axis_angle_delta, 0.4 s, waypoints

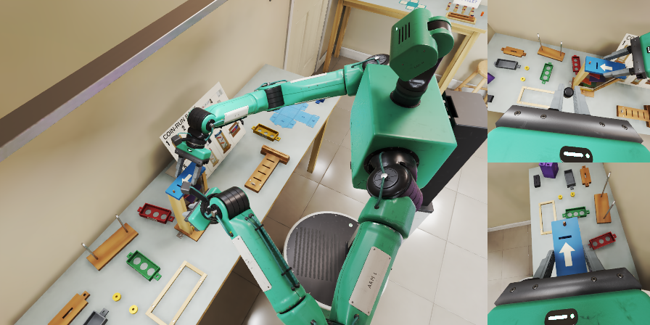R 684 176 1076, 21 56 -80, 94 -35 0, 57. L 604 346 1162, 64 -23 -73, -33 -95 1, 19. Base. Camera 365 753 1936, 12 -61 -78, -98 -19 -1

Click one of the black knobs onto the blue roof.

right position: 0.0 0.0 -0.2; rotation: -0.05 0.61 0.79 0.1; gripper: 4.7
left position: 0.0 0.0 0.0; gripper: 0.0
base: 0.0 0.0 0.0
